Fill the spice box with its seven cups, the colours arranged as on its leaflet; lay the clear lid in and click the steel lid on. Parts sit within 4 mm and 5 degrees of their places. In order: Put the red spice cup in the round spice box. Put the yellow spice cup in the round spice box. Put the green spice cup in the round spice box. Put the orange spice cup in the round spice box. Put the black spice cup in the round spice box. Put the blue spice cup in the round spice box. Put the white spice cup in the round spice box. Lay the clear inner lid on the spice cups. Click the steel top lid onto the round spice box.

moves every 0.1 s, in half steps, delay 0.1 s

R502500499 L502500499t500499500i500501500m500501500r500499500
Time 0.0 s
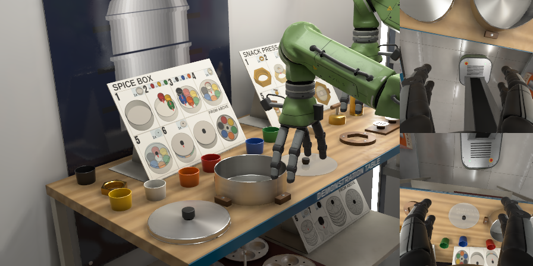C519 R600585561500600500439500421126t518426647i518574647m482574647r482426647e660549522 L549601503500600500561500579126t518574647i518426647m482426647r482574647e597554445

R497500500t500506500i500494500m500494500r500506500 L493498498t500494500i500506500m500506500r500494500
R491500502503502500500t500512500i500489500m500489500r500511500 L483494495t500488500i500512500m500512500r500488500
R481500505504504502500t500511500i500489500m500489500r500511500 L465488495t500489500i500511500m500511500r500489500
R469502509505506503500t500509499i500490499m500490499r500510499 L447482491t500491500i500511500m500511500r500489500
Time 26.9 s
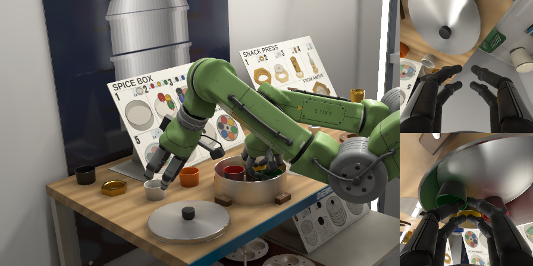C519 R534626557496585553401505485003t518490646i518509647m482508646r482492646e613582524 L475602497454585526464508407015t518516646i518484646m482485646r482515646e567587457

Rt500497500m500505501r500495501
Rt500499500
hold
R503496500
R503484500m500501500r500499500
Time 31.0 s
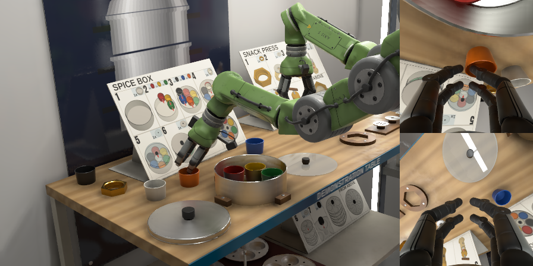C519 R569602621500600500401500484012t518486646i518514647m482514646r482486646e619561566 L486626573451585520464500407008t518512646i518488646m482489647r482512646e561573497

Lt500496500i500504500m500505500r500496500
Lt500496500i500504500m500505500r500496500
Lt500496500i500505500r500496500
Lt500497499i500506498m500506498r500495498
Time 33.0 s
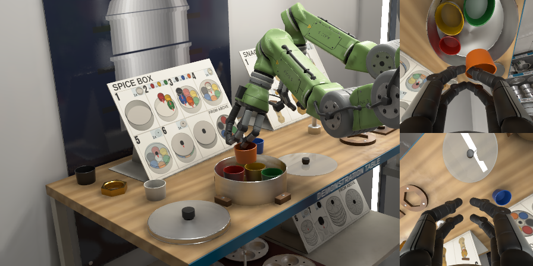C519 R569602621500600500401500484012t518486646i518514647m482514646r482486646e619561566 L523605549459587473547495412000t518506646i518493646m482496646r482506645e577571496

L540512473494472505500
L520510484494484502500
L507506492
hold
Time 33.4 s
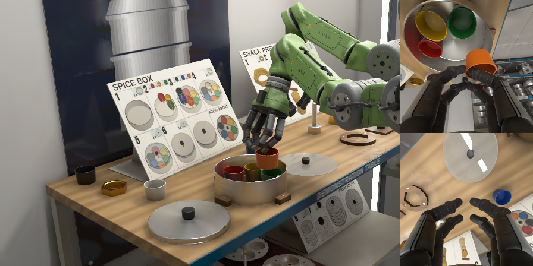C519 R569602621500600500401500484012t518486646i518514647m482514646r482486646e619561566 L530607544462584462562493422000t518506646i518493646m482496646r482506645e579568496

hold
hold
L502522496
L505548496
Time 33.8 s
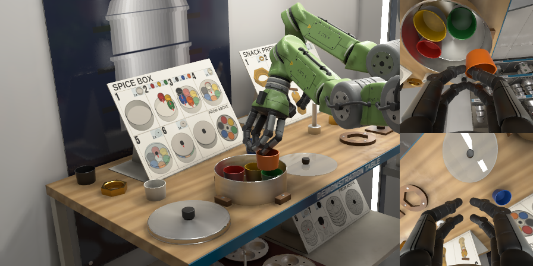C519 R569602621500600500401500484012t518486646i518514647m482514646r482486646e619561566 L530607544462584462562493422000t518506646i518493646m482496646r482506645e579569496

L503558497
L500554497
L500544497503500500500
L502536496
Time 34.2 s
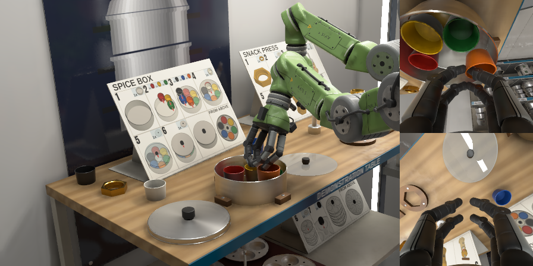C519 R569602621500600500401500484012t518486646i518514647m482514646r482486646e619561566 L531620544462584462562492422000t518506646i518493646m482496646r482506645e579577495

L502528496
L502518496t500484491i500524487m500524486r500477487
L500510497t500494497i500509496m500509496r500491496
L500506497t500501500i500499500m500499500r500501500
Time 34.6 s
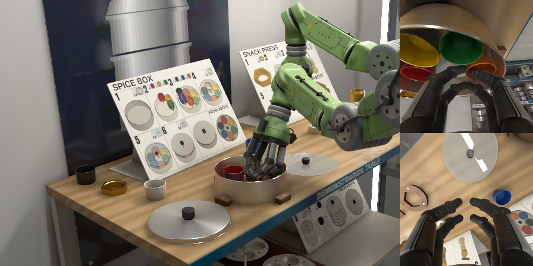C519 R569602621500600500401500484012t518486646i518514647m482514646r482486646e619561566 L531625544462585462562493422000t518506646i518493646m482496646r482506645e580579495

Lt500501500m500499500r500501500
Lt500501500i500498500m500499500r500501500
Lt500502500i500498500m500498500r500502500
Lt500505500i500495500m500494500r500504500
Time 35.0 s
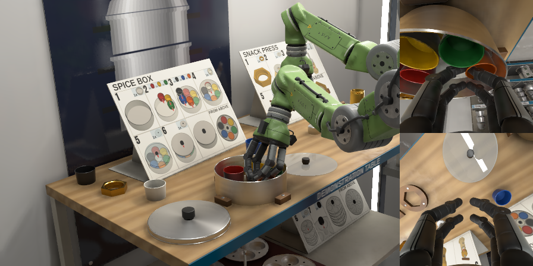C519 R569602621500600500401500484012t518486646i518514647m482514646r482486646e619561566 L531626544462585463562493422001t518508646i518491646m482493646r482508646e580579495

Lt500505500i500495500m500494500r500505500
Li500497500m500495500
Lm500497500
Lm500498500
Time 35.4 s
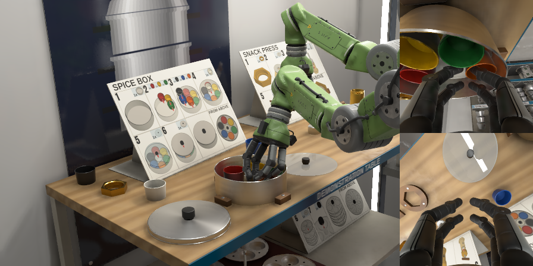C519 R569602621500600500401500484012t518486646i518514647m482514646r482486646e619561566 L531626544462585463562493422011t518514646i518486646m482487646r482513646e580580494

L502496496
L500486497r500501500
L500474497
L500454497
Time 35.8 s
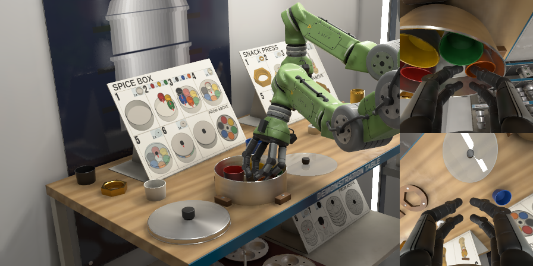C519 R569602621500600500401500484012t518486646i518514647m482514646r482486646e619561566 L531623544462585463562494422012t518514646i518486646m482486646r482514646e580579495

L499438496
L485436484
L468444469
R500498497 L448458454
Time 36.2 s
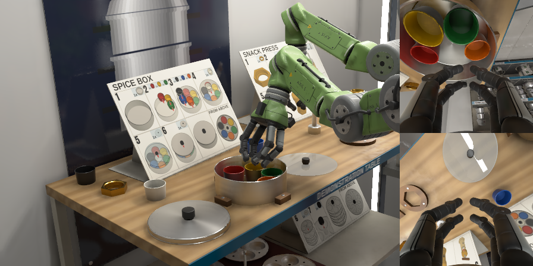C519 R569602621500600500401500484012t518486646i518514647m482514646r482486646e619561566 L527611541462585463562494422012t518514646i518486646m482486646r482514646e578573493

L432470444
L427478441
L428478439
L434478443
